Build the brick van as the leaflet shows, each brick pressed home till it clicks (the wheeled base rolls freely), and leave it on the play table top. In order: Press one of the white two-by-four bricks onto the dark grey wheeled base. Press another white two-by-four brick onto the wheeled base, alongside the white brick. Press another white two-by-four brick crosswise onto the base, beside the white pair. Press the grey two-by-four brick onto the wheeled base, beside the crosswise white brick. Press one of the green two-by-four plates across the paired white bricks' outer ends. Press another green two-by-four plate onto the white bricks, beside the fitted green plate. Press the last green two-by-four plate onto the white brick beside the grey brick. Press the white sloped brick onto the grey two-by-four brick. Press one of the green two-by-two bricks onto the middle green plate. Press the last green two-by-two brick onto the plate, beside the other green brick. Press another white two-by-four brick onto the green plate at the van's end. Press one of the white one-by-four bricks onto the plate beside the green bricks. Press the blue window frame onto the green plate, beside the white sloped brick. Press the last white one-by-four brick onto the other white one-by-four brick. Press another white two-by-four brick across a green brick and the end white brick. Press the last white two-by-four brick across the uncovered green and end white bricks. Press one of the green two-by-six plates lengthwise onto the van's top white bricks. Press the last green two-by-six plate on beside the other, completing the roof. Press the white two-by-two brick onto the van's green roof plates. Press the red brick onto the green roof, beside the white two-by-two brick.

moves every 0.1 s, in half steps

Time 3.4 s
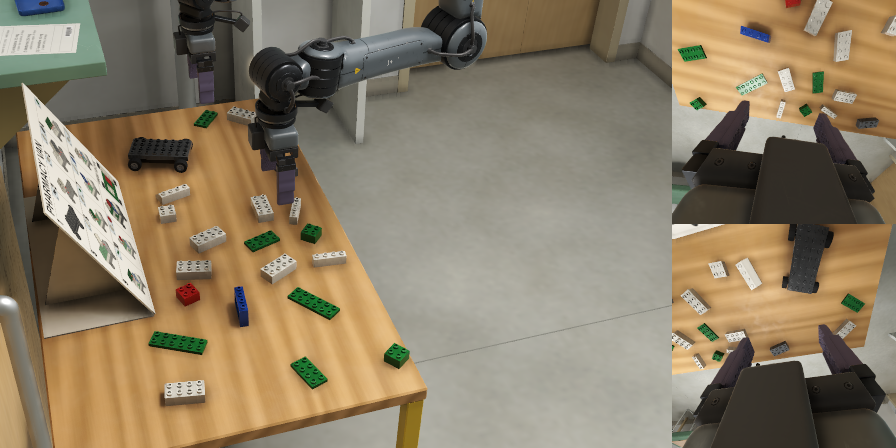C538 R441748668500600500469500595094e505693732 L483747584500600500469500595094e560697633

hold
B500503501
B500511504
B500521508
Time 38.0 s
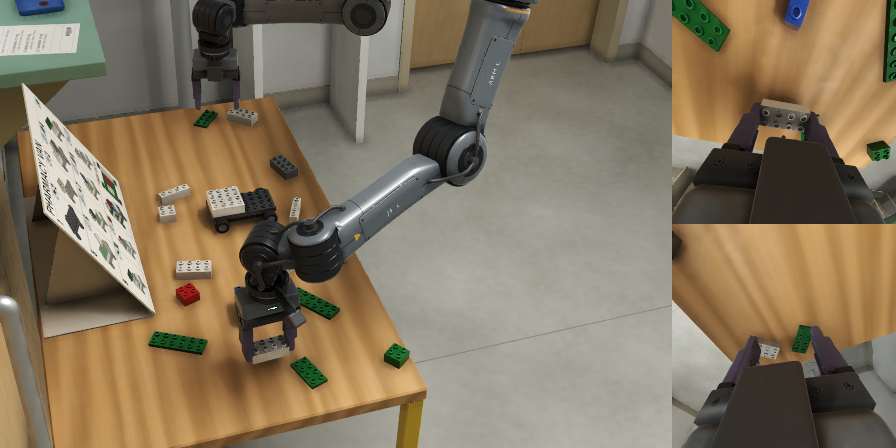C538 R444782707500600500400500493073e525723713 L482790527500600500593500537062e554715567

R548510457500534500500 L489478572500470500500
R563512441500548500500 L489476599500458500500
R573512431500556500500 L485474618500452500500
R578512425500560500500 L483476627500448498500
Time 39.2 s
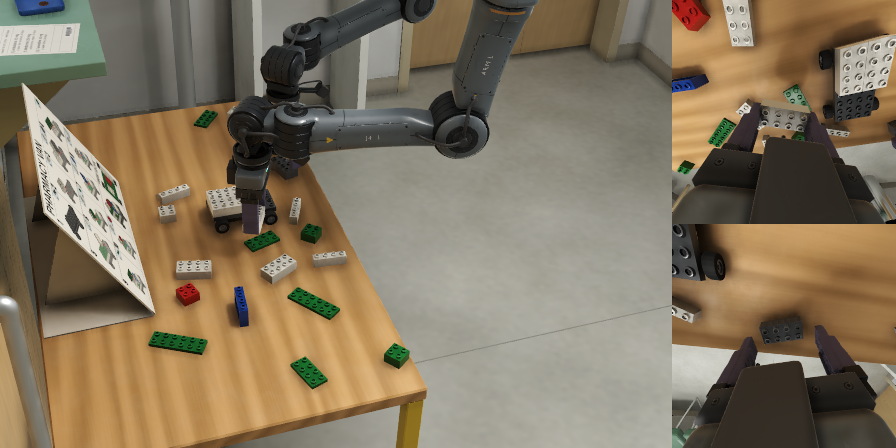C538 R482790670500600501440499580084e548722728 L472780601500600499511501599062e561723600

R501502496 L484504614502452500500
R500500498 L487504597502460500500
L488504576500468500500
L493506551500478500500
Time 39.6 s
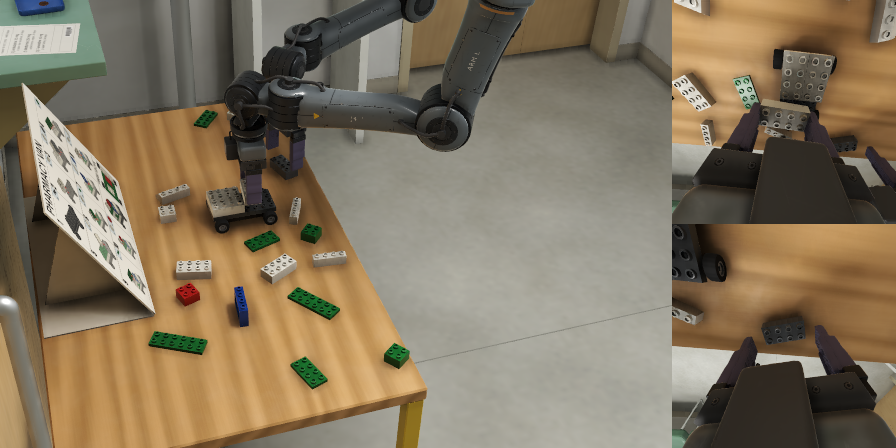C538 R483790670499600500442500582084e549722728 L468780625500600500477500597062e555721604

L496506530500488502500
L499506513
L501504504502498500500
hold
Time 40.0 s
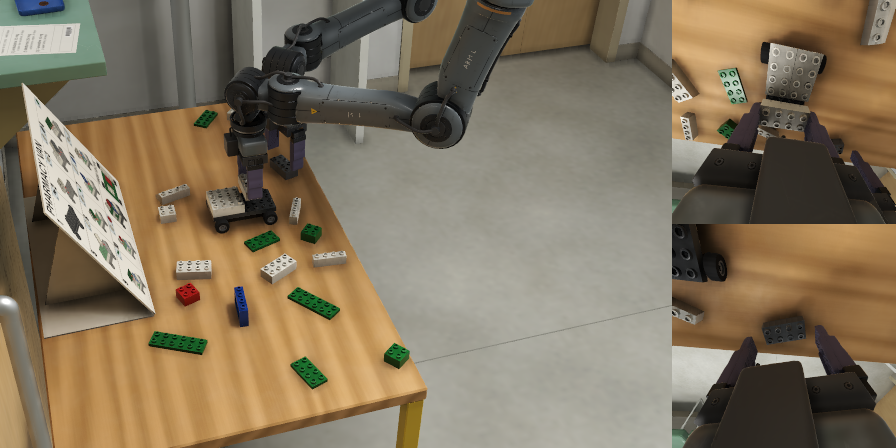C538 R483790670500600500442500582084e549722728 L467782631500600500468500595062e554721605

hold
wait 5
L500502500
L500504500
L498510500
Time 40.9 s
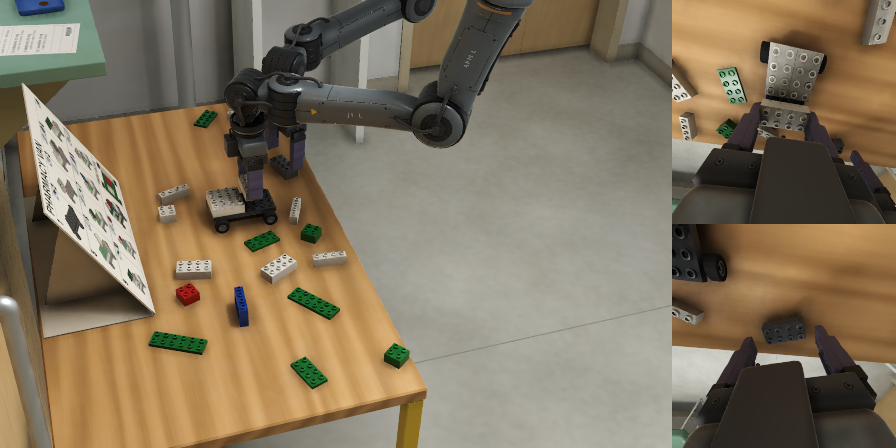C538 R483790670500600500442500582084e549722728 L468782631500600500468500595062e554721605

L498518500
L498518500
L498514498
L498512498
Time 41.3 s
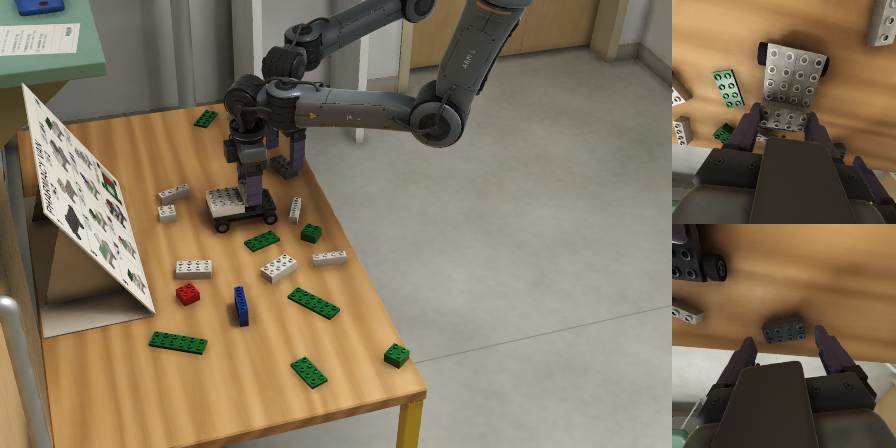C538 R483790670500600500442500582084e549722728 L467785631500600500468500595062e553721605

L498510498
L496510499
L498510498
L502514498
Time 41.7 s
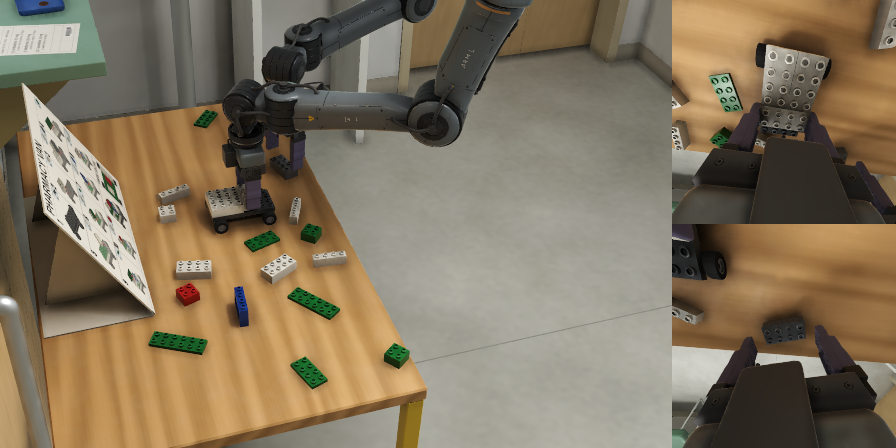C538 R483790670500600500442500582084e549722728 L466788630500600500468500595062e553721605

L507520496
L516530497
L523540495
L521536493
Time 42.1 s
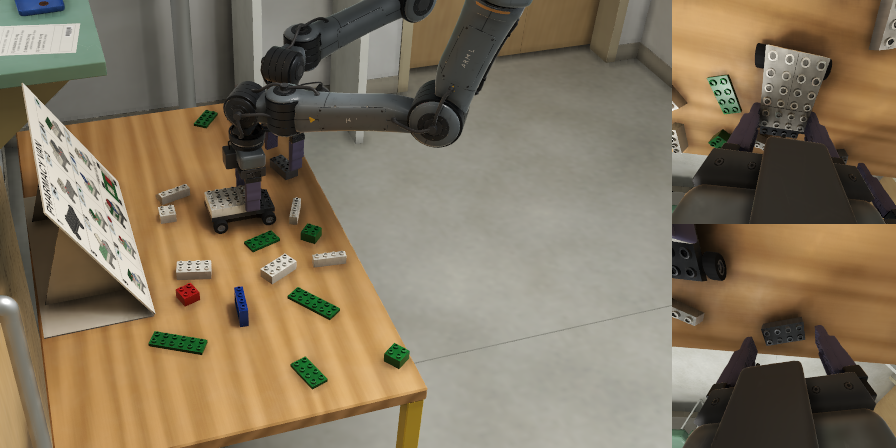C538 R482790670499600500442500582084e548722728 L466789630499600501468499595062e553721605

L521536493
hold
hold
hold
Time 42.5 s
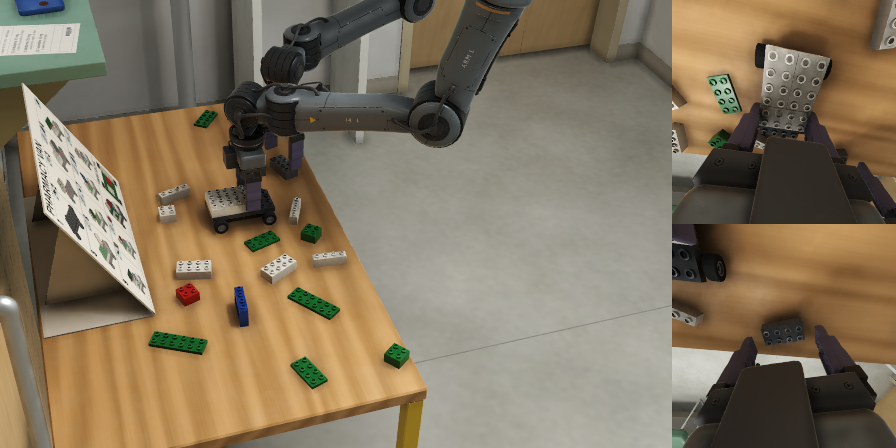C538 R482790670499600500442500582084e548722728 L466789630499600501468499595062e554721605

R506510501 L509520496
R504520501 L502506500
R502526500 L500502500
R500526498
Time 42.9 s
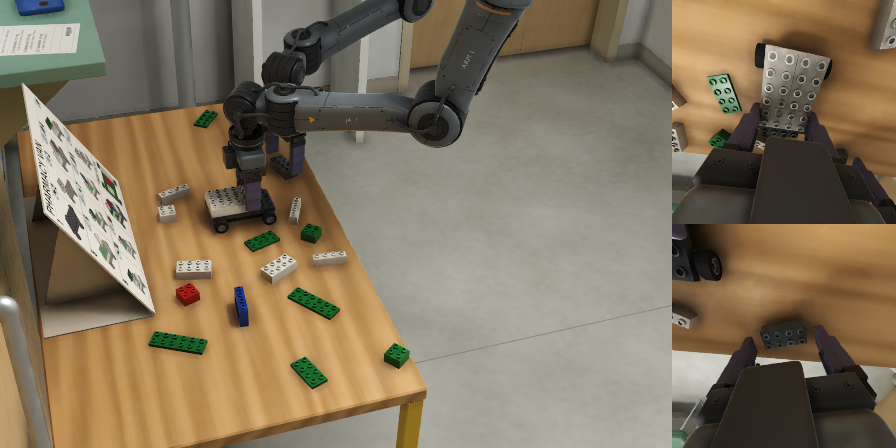C538 R483793670500600500442500582084e547722729 L466789631499600501468499595062e553721605

R500520500
R500512502500500500465 L502502500498502498511
hold
hold
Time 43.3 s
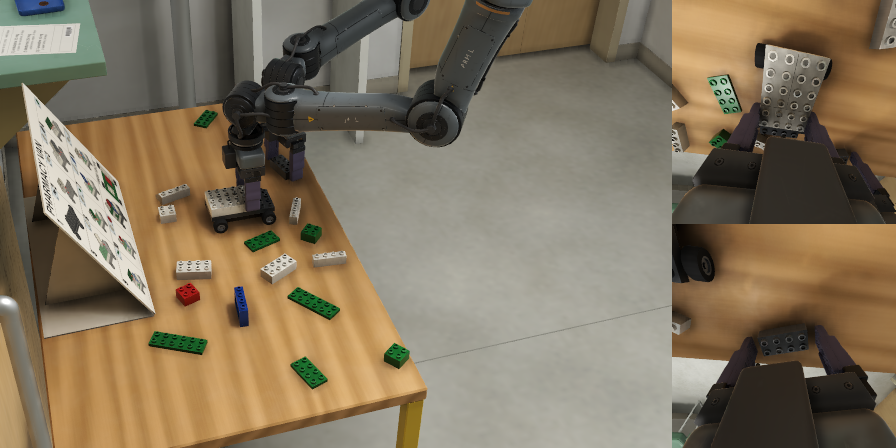C538 R483797670500600500442500582084e545722730 L466789631500600500469500595062e552721605

hold
hold
hold
L500498500
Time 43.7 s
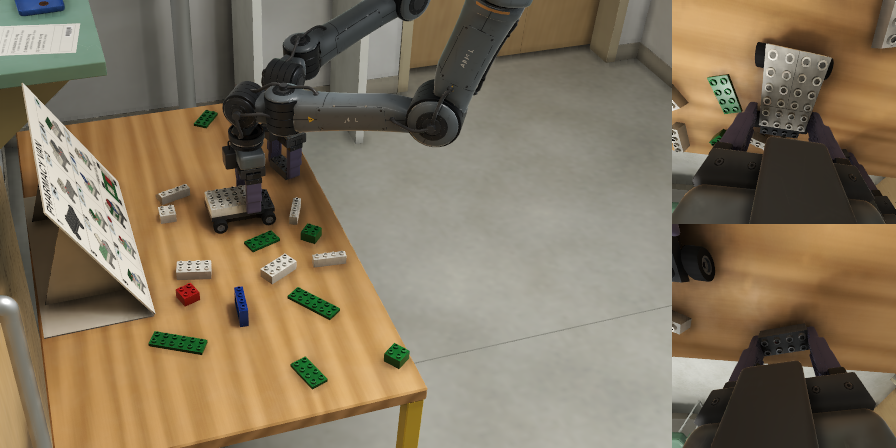C538 R483797670500600500442500582062e545722730 L466789630500600500469500595073e552721605

R500494500 L500490500
R500486498 L500480498
R499478494 L503470493500498500500
R497470486500502500500 L506468482500498500511
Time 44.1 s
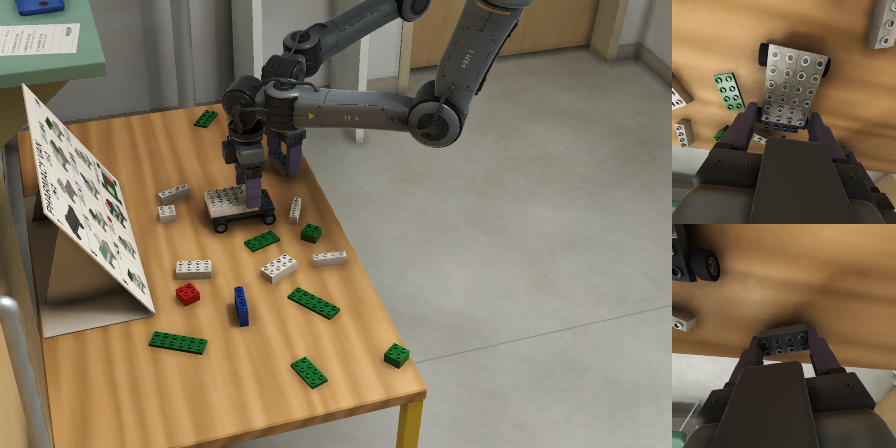C538 R482795670500600500442500582062e546722729 L467786630500600500469500595073e553721605

R495466466500508498500 L514474454500496500500
R488464445500514500500 L522480423500494500500
R483464422502518500500 L530488395500492500500
R480464410502520500500 L535494380500490500500
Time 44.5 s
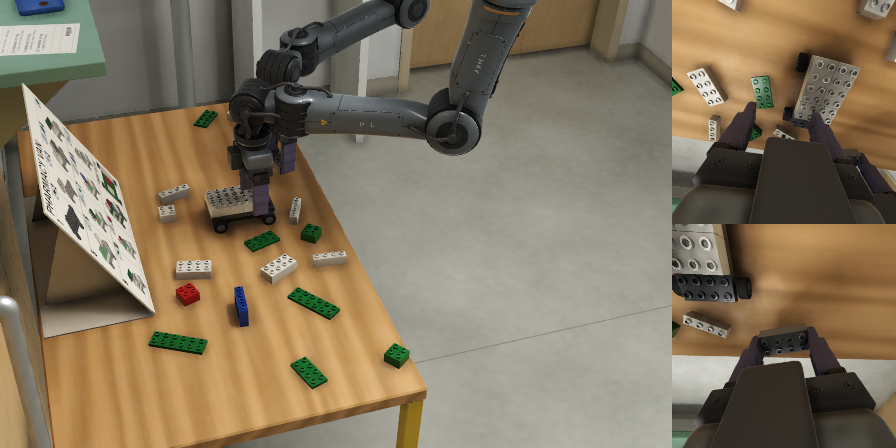C538 R481787661500600500449500586062e543723721 L470780618500600500465500594076e561723601

R478468409500520500500 L537500371500488498500
R481476414498520500500 L538506369500488498500
R484486428498518500500 L539512371500490500500
R487496441500514500500 L539514371498490500500
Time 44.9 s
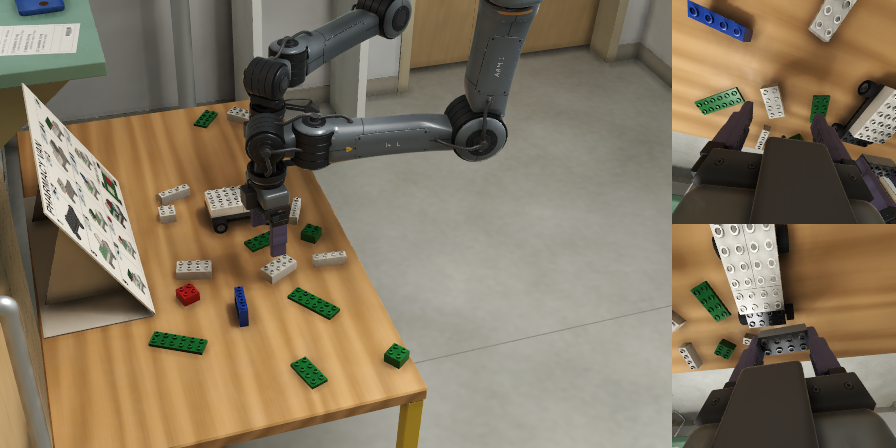C538 R476781639500600500464500593062e533723709 L480781585500600501457499590084e569724599

R491502461500508500500 L539516371498488500500
R495506477498504500500 L536518369500488500500
R498506490 L537522373500488500500
R498504498 L537522373498490500500
